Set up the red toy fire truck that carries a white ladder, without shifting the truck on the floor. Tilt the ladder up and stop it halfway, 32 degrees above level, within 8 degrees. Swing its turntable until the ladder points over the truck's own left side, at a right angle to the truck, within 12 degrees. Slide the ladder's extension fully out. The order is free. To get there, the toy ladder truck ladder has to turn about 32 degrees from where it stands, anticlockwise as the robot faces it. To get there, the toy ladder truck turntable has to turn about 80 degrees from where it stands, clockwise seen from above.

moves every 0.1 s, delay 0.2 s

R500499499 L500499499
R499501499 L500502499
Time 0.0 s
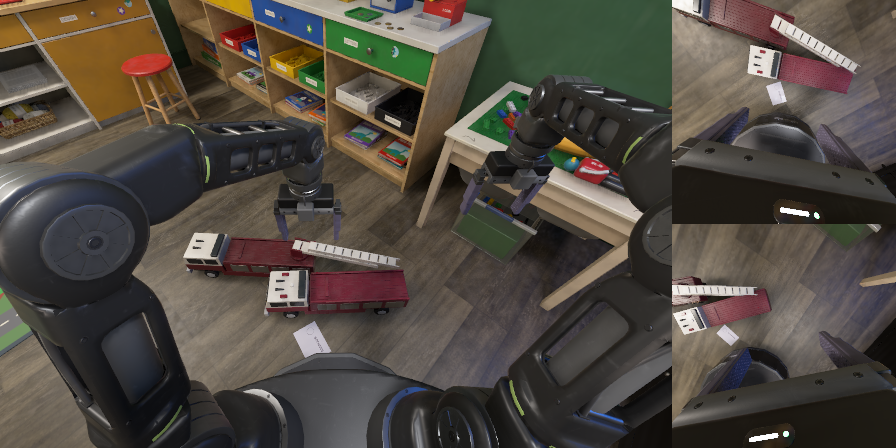C551 R590626362500600500600500501110e575545280 L484639354500600500600500501110e447541283

R499508499e500509500 L500508500e500509500
R500516499e500518500 L499516500e500518500
R500521500e500522501 L499522499e500522500
R499524500e500521501 L500525499e501521501
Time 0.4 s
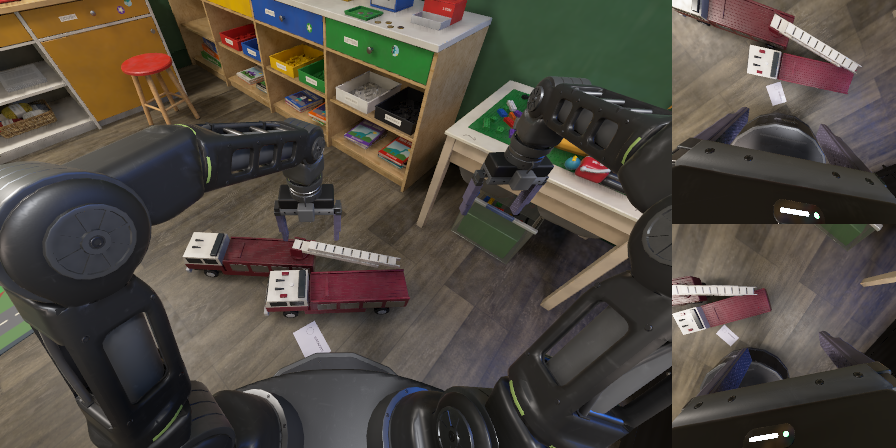C551 R590626362500600500600500501110e575543280 L484639354500600500600500501110e447540284

R499524499e500520501 L500524499e501521501
R500520499e500520500 L499520499e500520501
R500518500e500520500 L499518500e499520500
R500517500e500520500 L500518500e500520500
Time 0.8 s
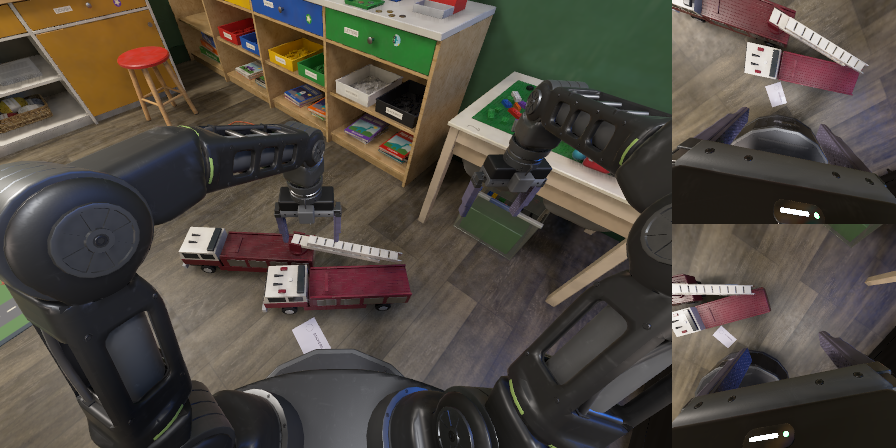C551 R590628362500600500600500501110e575545280 L484641353500600500600500501110e447542284

R499517499e500520500 L500517499e500520499
R500513499e500520499 L500513499e499519498
R500506499e500513500 L499506500e499512499
hold
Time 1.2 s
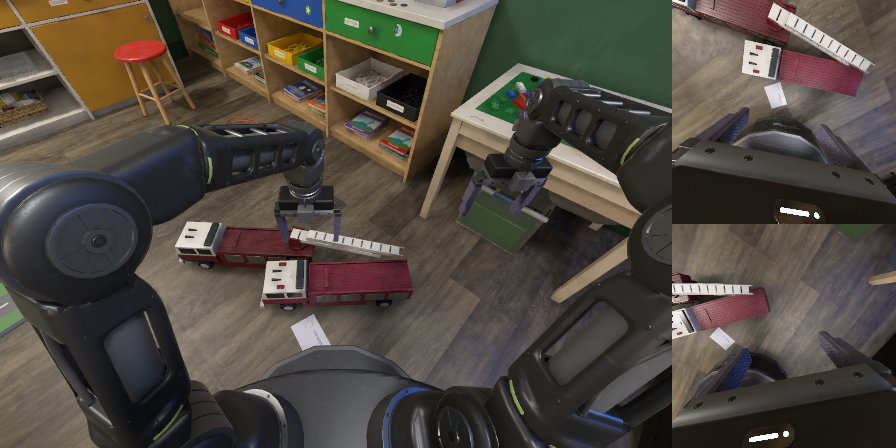C551 R590627362500600500600500501110e575544280 L484640353500600500600500501110e447540284

R499499500
hold
hold
R489504505501498500500 L492505506501501500460
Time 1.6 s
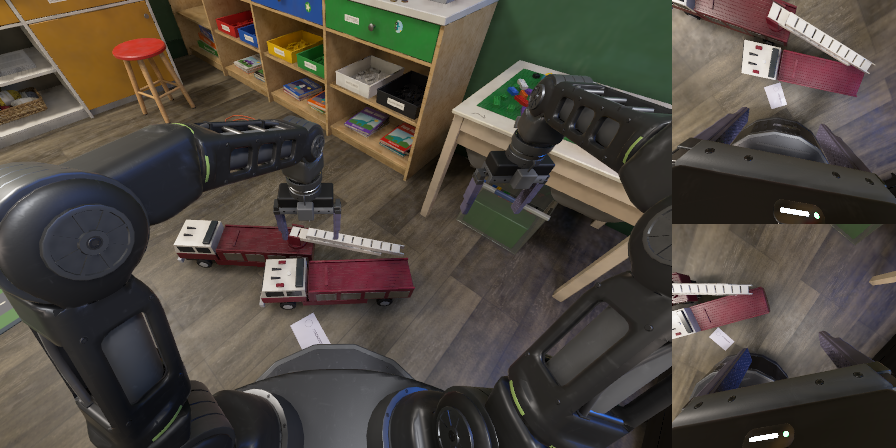C551 R590625362500600500600500501110e575545280 L484639354500600500600500501110e447541284

R478509512502495501500 L484510515503503500460
R467514518502492502500 L476514523504505500460
R460518522503490502500 L471517528505506500500
R457520524504489502500 L469520530506506500460
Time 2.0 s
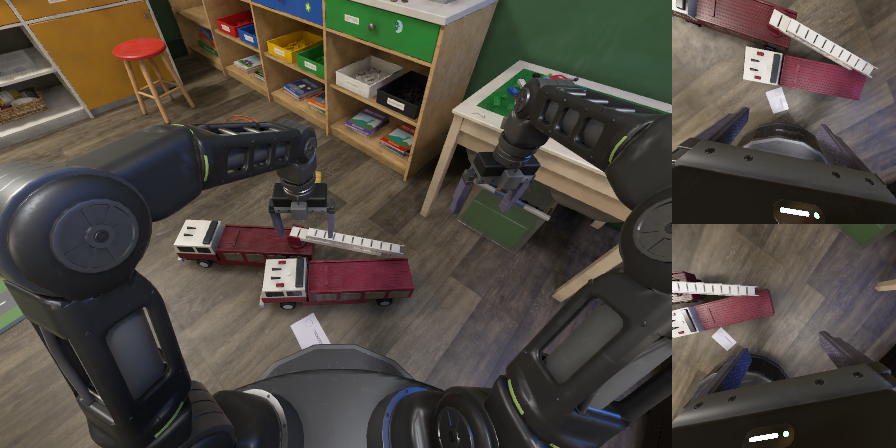C551 R583628366499600502600501506110e575545282 L480642358500600503600500498108e446542285

R457520523504489503500 L469520530506506500460
R458521523504488503500 L469520530506506500460
R459522524504488503500 L470522530506507500460
R459523523504488503500 L471522530506507500460
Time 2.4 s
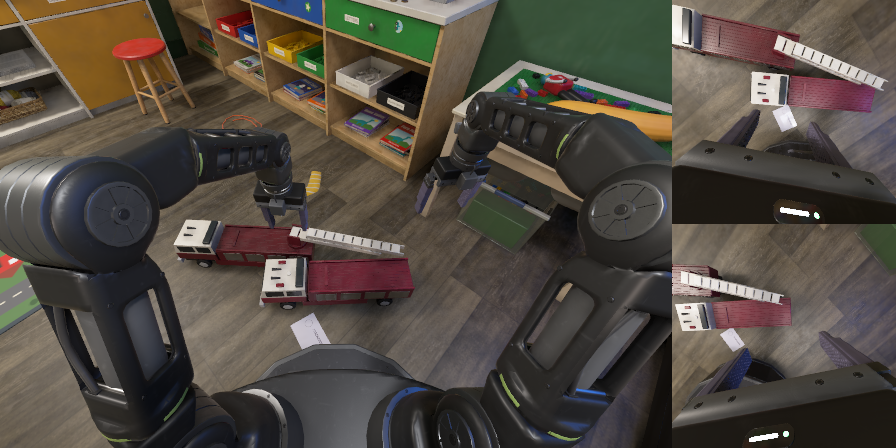C551 R564638377494600506597504523110e571548290 L466651372501599510599501488072e444545291

R459525522504487503500 L471523529507507500460
R459525522505487504500 L471524528507507500460
R461526522505487504500 L472525528507508500460
R462528522505486504500 L473526528508508500500
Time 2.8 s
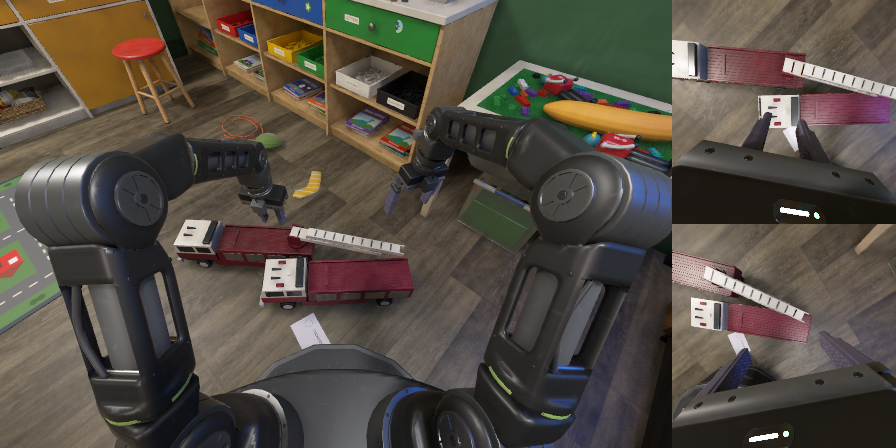C551 R544650388488599510589507545110e566555303 L451663387503598520597502476032e440553301

R462530521505485504500 L474527527508508500500
R464531520505484504500 L475528526508508500500
R465532519505484504500 L476530526508509500500
R468534518506484504500 L477532525508510500500
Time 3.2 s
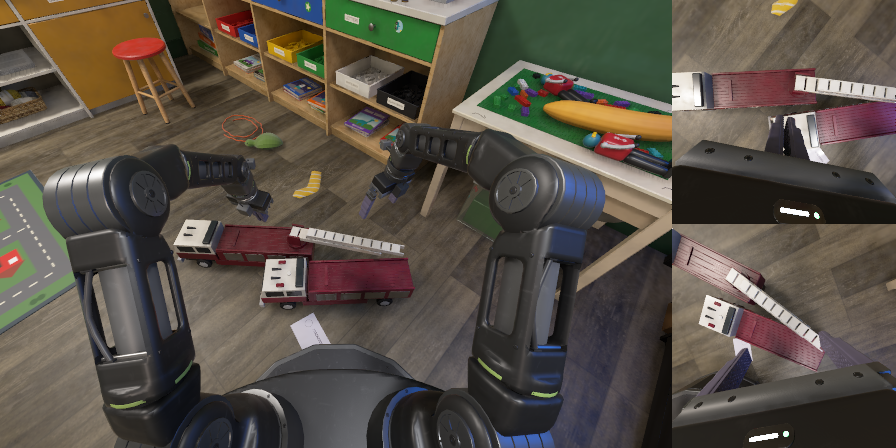C551 R529662397480597512578508562110e563562311 L441674397505596528594505466000e435559307

R471535517506483504500 L478533523509510500500
R475535514506483504500 L481534521510510500500
R477535512506483504500 L483536520510510500500
R481535510506484504500 L485539518510511500500
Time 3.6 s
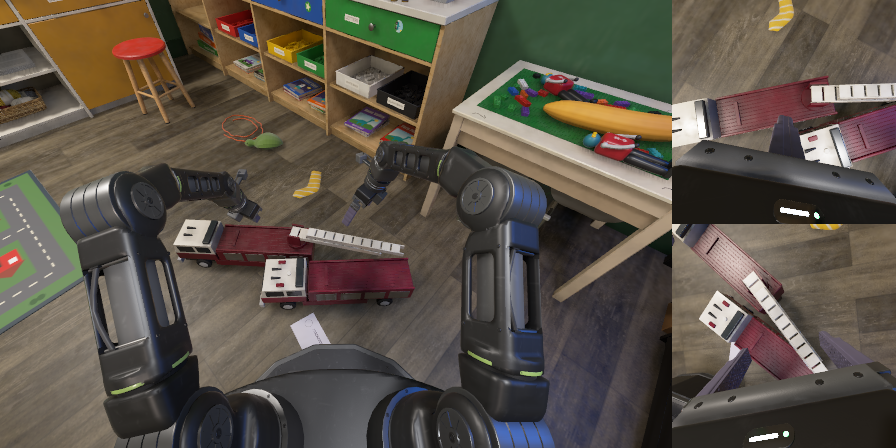C551 R515678405471595513559507581110e559576322 L431689408510592539588510453000e425572315

R484536508505484505500 L488540515510511500500
R488536506505483505500 L491542512510512500500
R492535504505484504500 L495541510510511500500
R495531502504490502500 L497534505507507499500
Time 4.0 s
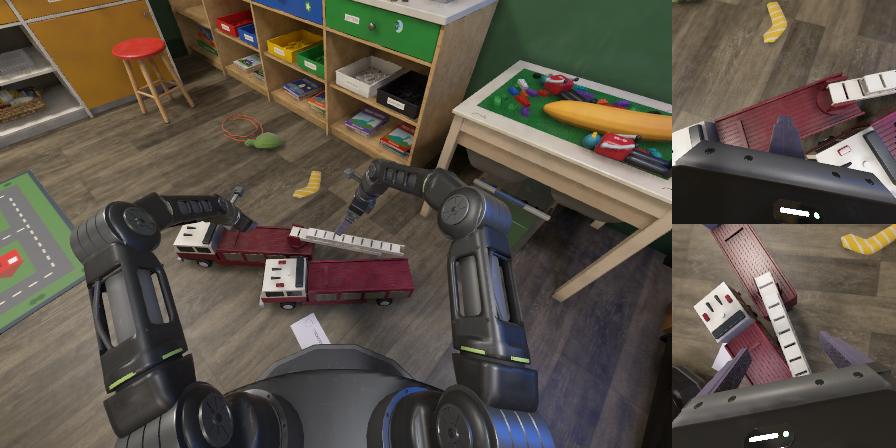C551 R506696409461591511532503595110e558597330 L424710416518585550577519439000e409597318

R498524501502496501500 L499524502504503499500
R500513500 L501512501
hold
hold
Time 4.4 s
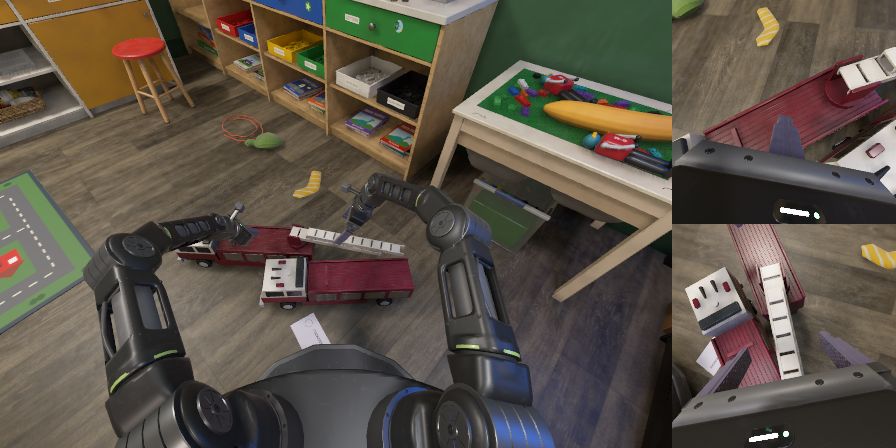C551 R504707410458590510523500597110e557607331 L422721418522581554573522436000e405610316

L501499499
R500499500
hold
hold
L501498500
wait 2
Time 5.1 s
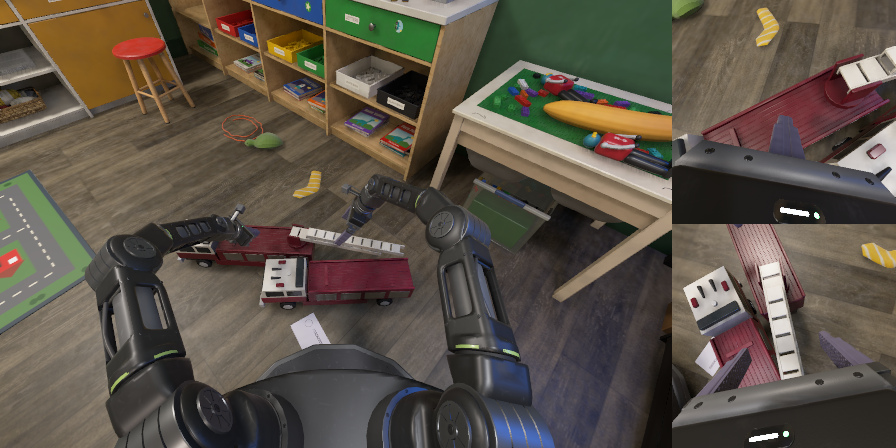C551 R504707410458590510523500597110e557608331 L423721418522581554573523436000e405611316

hold
R500504499500500500460 L500507499
R501510499500500500460 L500516500
R501516499500500500460 L500525500
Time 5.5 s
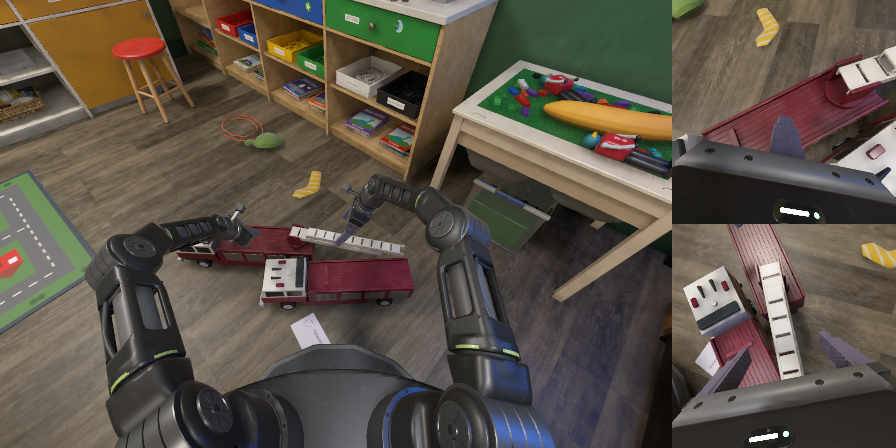C551 R504707410458590510523500597110e557608331 L423721418522581554573523436000e405611316

R500518499 L501528500
R500519499 L501523499
R500518499501500500463 L500515499
R500513499 L499509499
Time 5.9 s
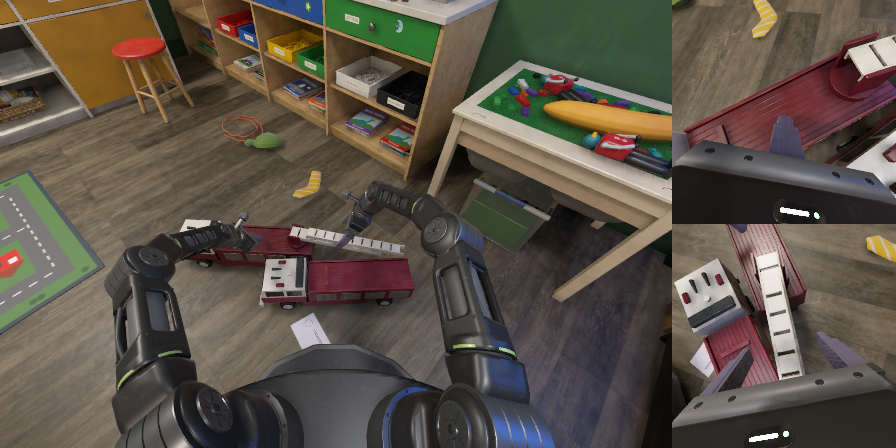C551 R505716410458590510523500597094e555615331 L423734418523581554573522436000e407623317

R500508500 L500507498
L501505498
L501504498
L501505498
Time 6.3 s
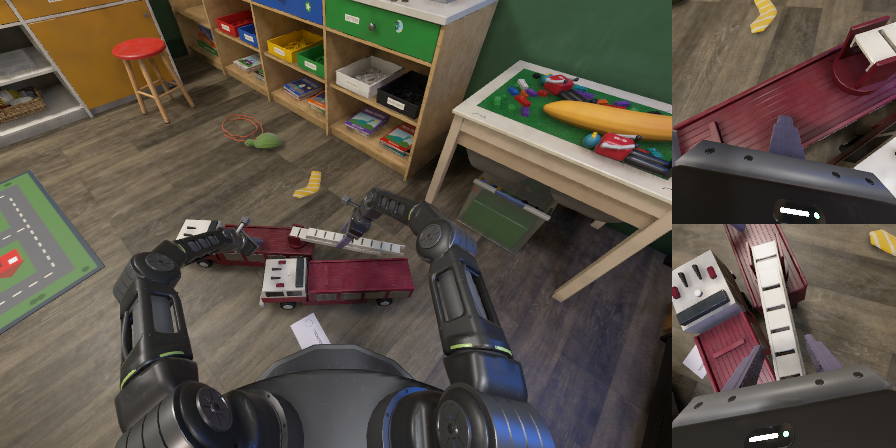C551 R504720410458590510523500597066e555618332 L423737418522581554573523436000e407626317

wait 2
R500500500500500500460 L501506497
R500499500500500500460 L501507497
R500499500500500500460 L502508497
L502509496
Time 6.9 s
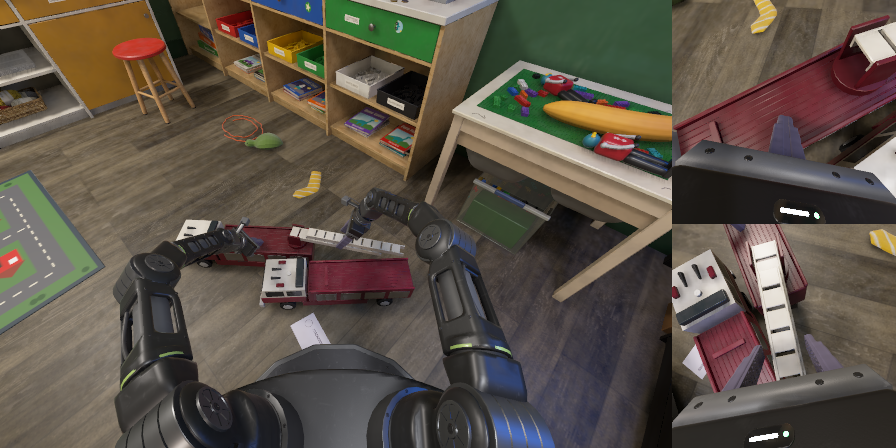C551 R504720410458590510523500597066e554618332 L423737418523581555573523436000e407626317

R500499499500500500460 L502510496
R500499499500500500460 L501511496
R501500500500500500460 L501512495
R500500500500500500462 L502513495
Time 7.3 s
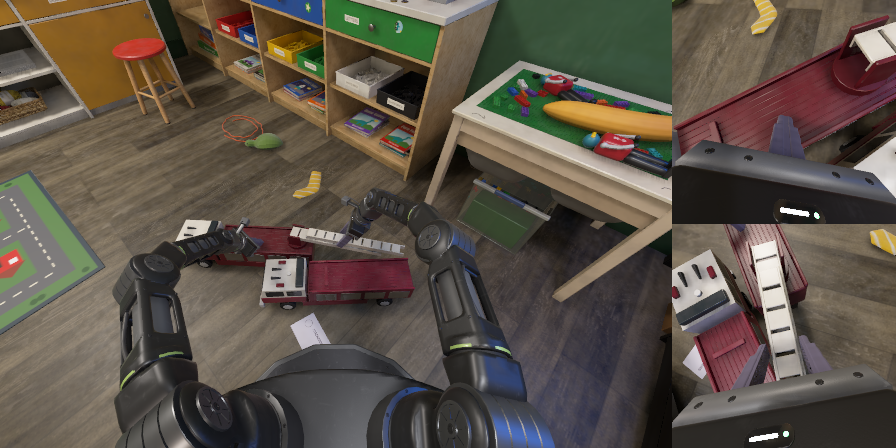C551 R504720410458590510523500597046e554618332 L423737418523580555573523436000e407627317

hold
R500500500 L502514495498500501500
hold
hold
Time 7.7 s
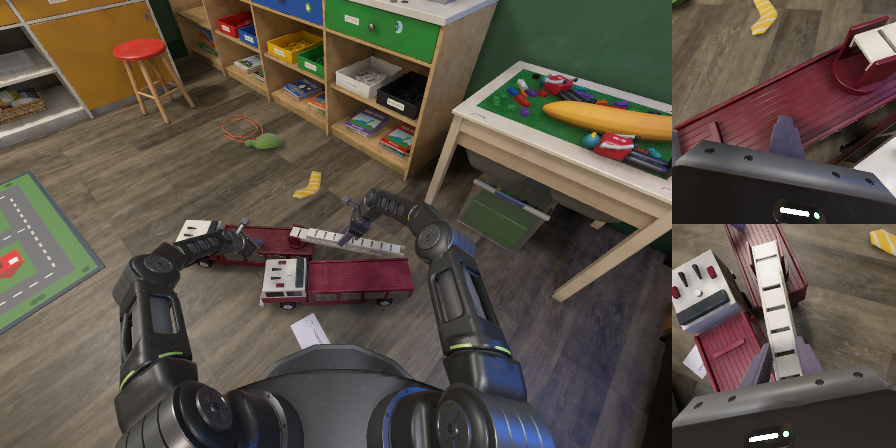C551 R504720410458590510523500597037e554619332 L423737418523580555573523436000e406627317

hold
hold
R505498494500503499500
R510495487499506498500
R514488480498508494500
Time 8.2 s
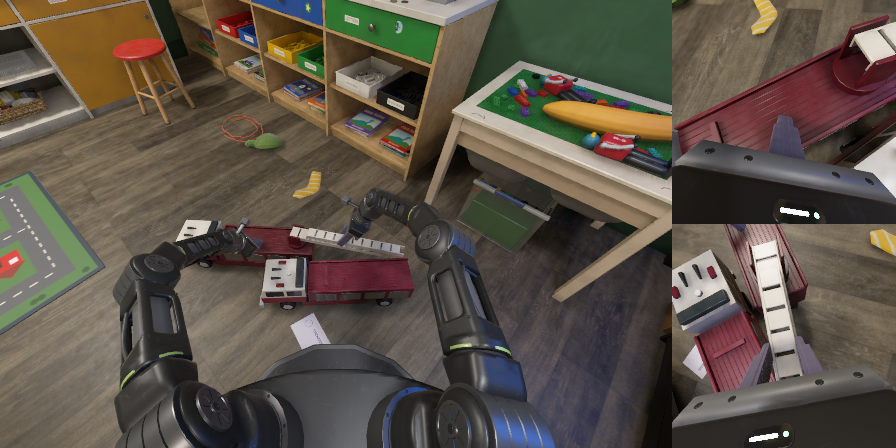C551 R505720409458590511525500597037e556616332 L423737418522580555573523436000e406627317

R516480475496510491500
R515471474495510489500
R512465474494510487500
R508455477493508486500
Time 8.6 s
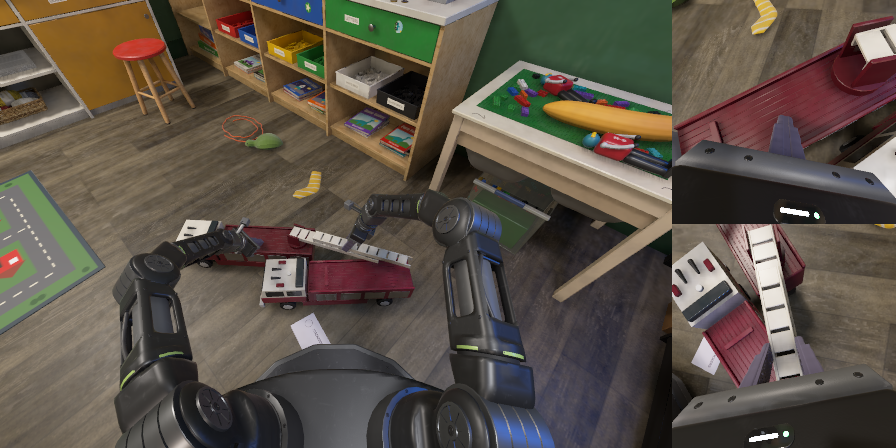C551 R511714398471595513540500592037e557596330 L423737418522580555573523436000e406627317

R506451481492507486500
R501450485492506486500
R496449487492506487500
R490452483493509489500
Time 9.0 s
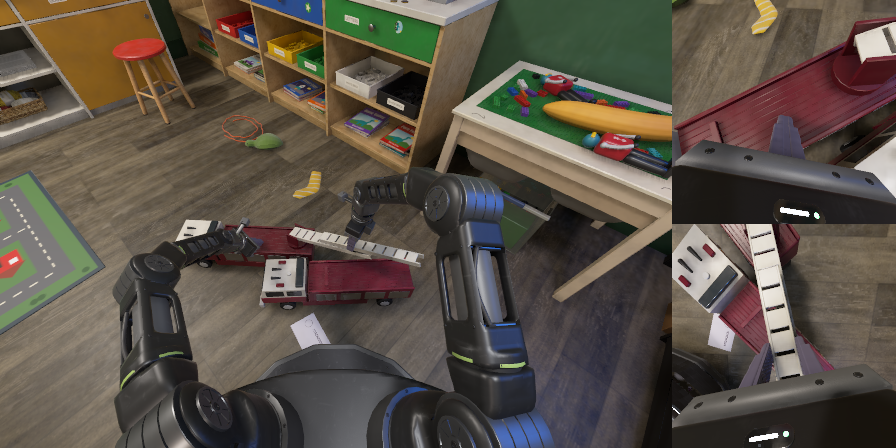C551 R514698390492600504550500587037e548581326 L423737418522580555573524436000e407627317

R483458478495512492500
R480470472497515496500
R479481468500517499500
R477487465500518500500
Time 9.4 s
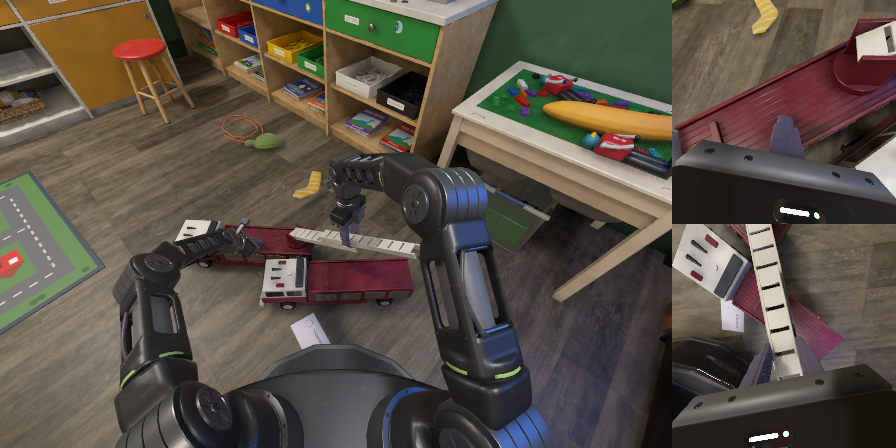C551 R509680379509599492565500576037e536570318 L422737418522580555573524436000e407627317

R474490465501519501500
R471491466501519501500
R469491467501518500500
R466491468500518500500
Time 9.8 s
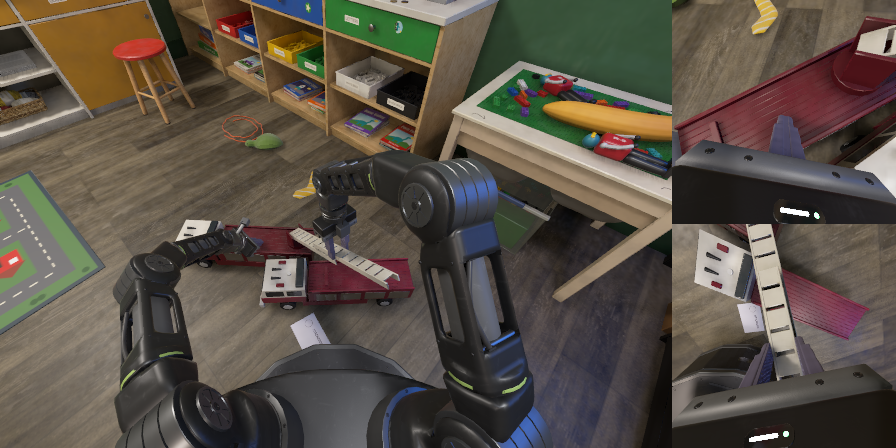C551 R500676365507599491582500558037e533563312 L423737418522580555573524436000e407627317

R464491469500518500500
R460491470500519500500
R458491473500518500500
R456491476500518500500
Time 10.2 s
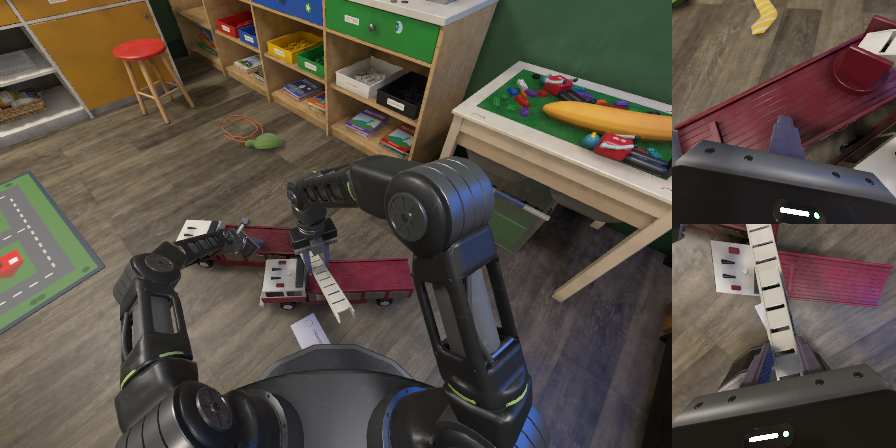C551 R482672349503599490596500529037e525557303 L423737418522580555573524436000e407627317

R455492479500518500500
R459493484500515500500
R466494489500512500500
R475496493500509500500
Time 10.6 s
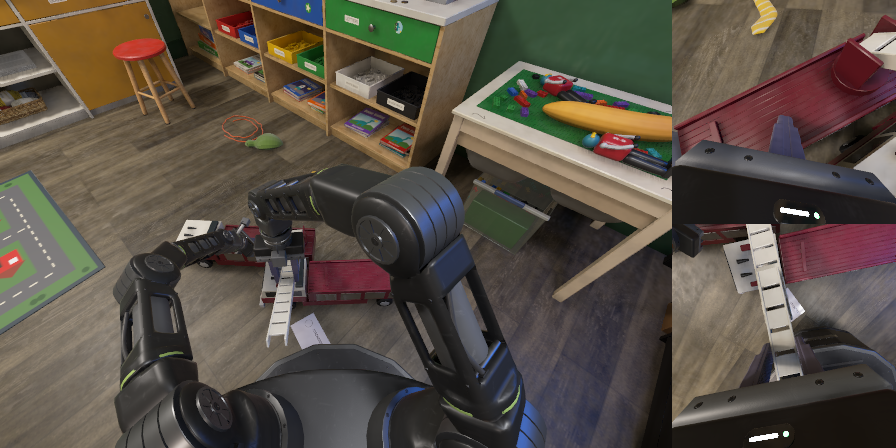C551 R465669341501599489600500505037e518557299 L423737418522580555573523436000e407627317

R483497495500506500500
R491499498500503500500
hold
hold
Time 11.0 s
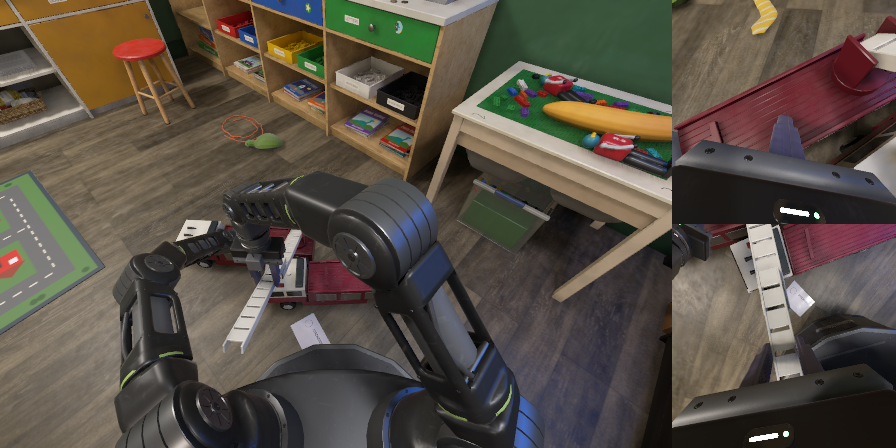C551 R455668338500599490600500493037e512559297 L423737418522580555573524436000e407627317

hold
R501500499500500500533 L502511496
L502509496
L502507497
L501504498
L501501498
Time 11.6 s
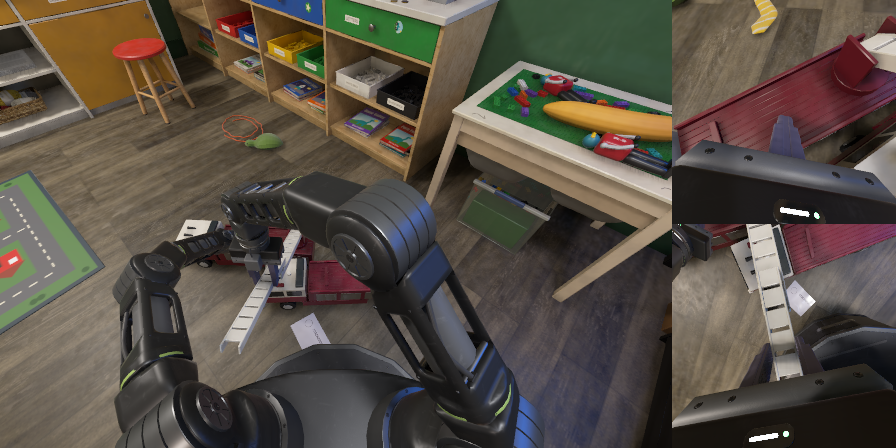C551 R455668338500599489600500493042e511559296 L423737418522581555573523436000e407626317

L501497499
L501491499
L500486500
R500500499 L500490500
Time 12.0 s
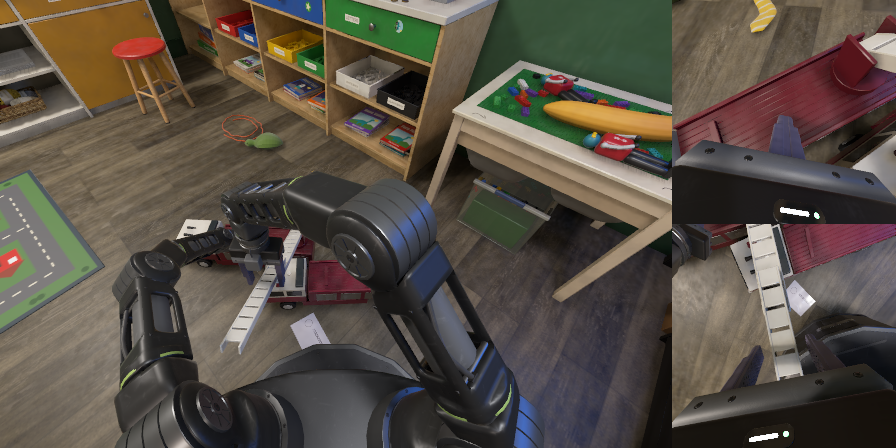C551 R455668337500599489600500493070e512559296 L423735417522581554573523436000e407624317

hold
hold
hold
R501493503500500500540 L500490500500500500540
R501486507 L498479499500500500540
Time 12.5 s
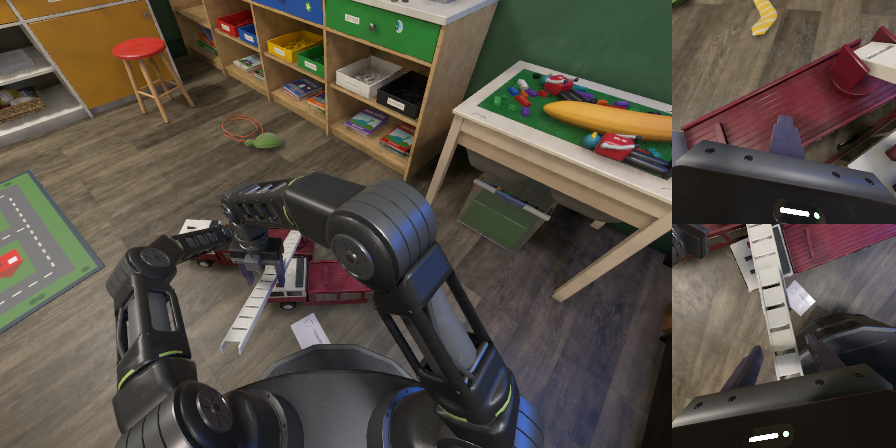C551 R455668337500599489600500493070e512559296 L423733417522581554573523436000e407622317

R501479510 L495470498500500500540
R501474512 L491466496500500500540
R502471511 L486464494500500500540
R502471510 L482466492500500500540
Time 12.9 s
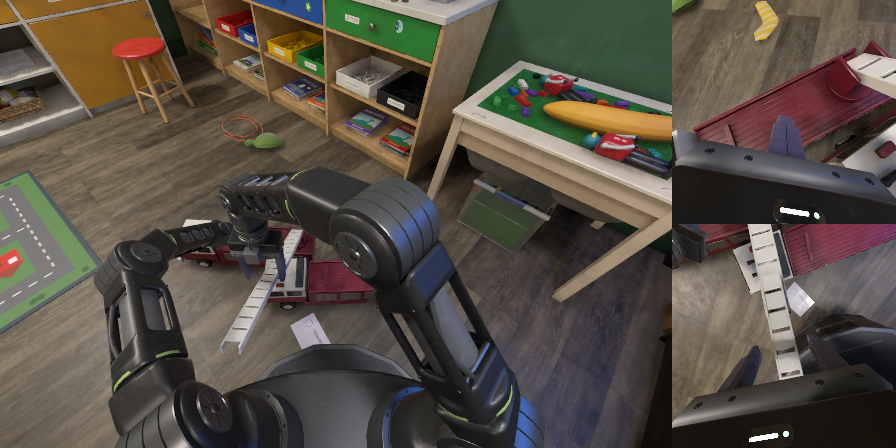C551 R455661341500599489600500493084e513558296 L422723417522581554573523436008e404611316

R501471509 L478469491500500500540
R501472507 L476472491500501500540
R501477505 L479479492500501500540
R501483503 L485486494500500499540
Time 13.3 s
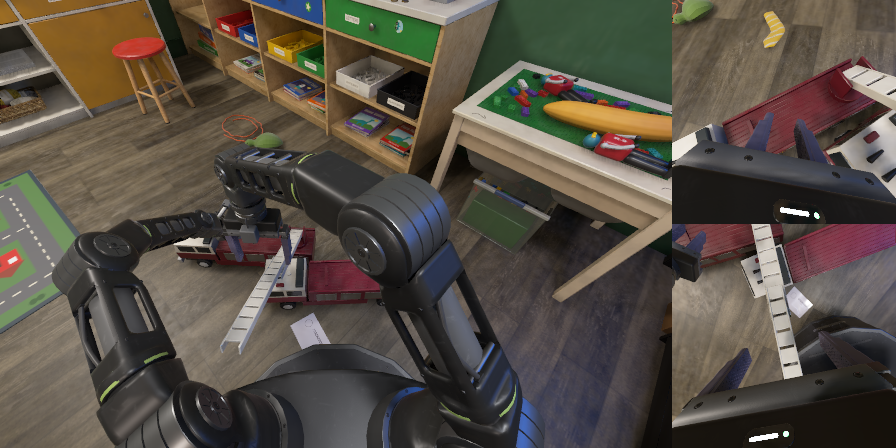C551 R455649345500599489600500493110e515557296 L414711414522581554574523436040e399602311

R500491501 L492493497500500500540
R500497500 L497497499500500500540
L500499500500500500534
hold
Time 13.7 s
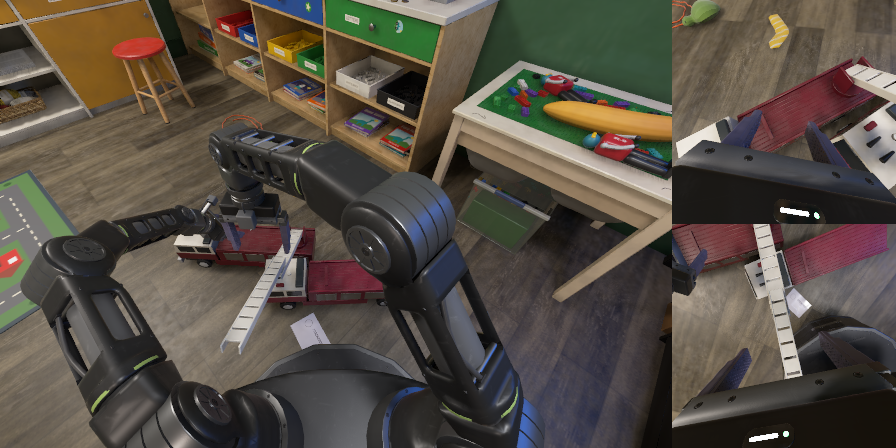C551 R456642347500599489600500493110e515557296 L407704411522581554573523436076e395598307

hold
hold
hold
R501499499
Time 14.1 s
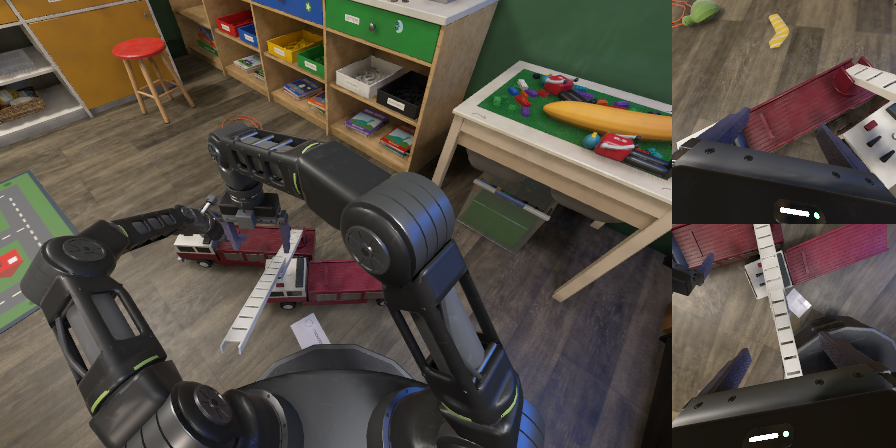C551 R455642347500599489600500493110e515557296 L407704411522581554573523436110e395599307

hold
hold
hold
hold
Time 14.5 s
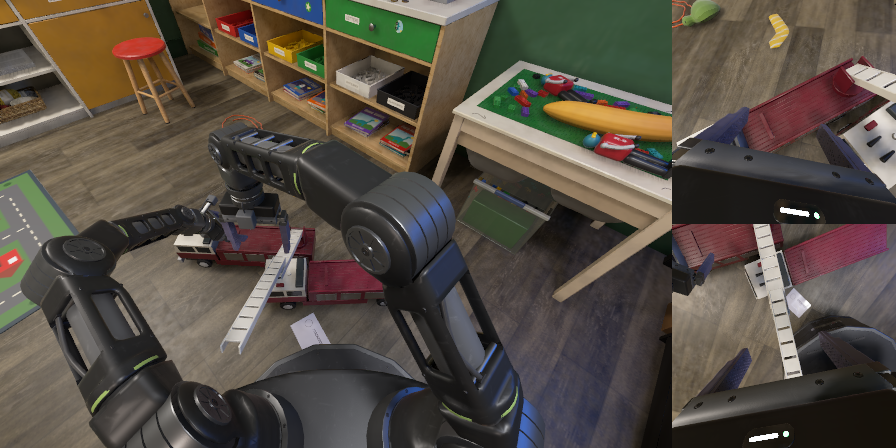C551 R456642347500599489600500493110e515557296 L407704411522581554573523436110e395599307

hold
hold
hold
hold
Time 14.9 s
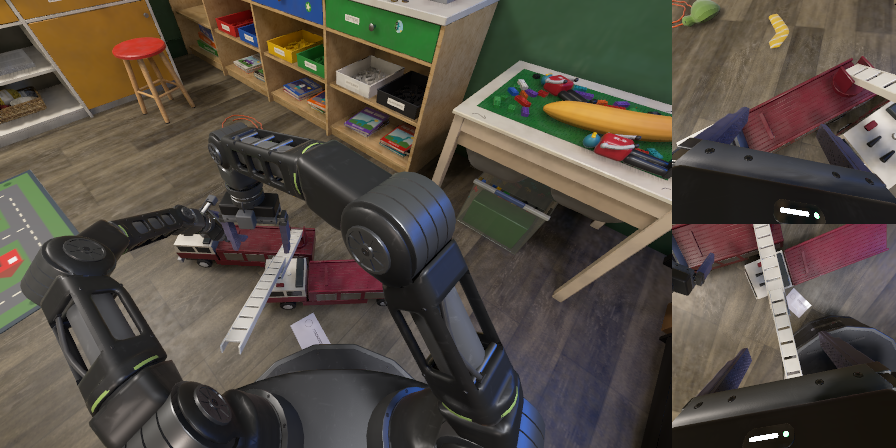C551 R456642347500599489600500493110e515557296 L407704411522581554573523436110e395599307

done
